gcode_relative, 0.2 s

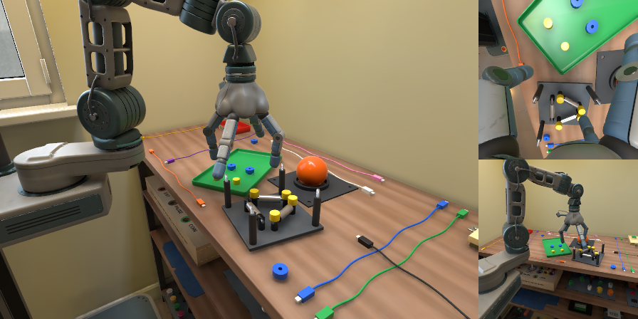R 414 -307 113, 0 0 -100, 57 -82 0, 117, tips 0 -67 158, 124 0 138, 0 69 158, -124 0 138. Base. Camera 95 -787 345, 50 78 -38, 83 -55 -3

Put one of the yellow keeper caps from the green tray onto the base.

G91 G1 X4.1 Y9.8 Z3.8 A0.2 B-0.5 C0.3 S95.2
M100 (thumb) 0.0 7.6 0.1
M100 (middle) 0.0 -7.0 0.1
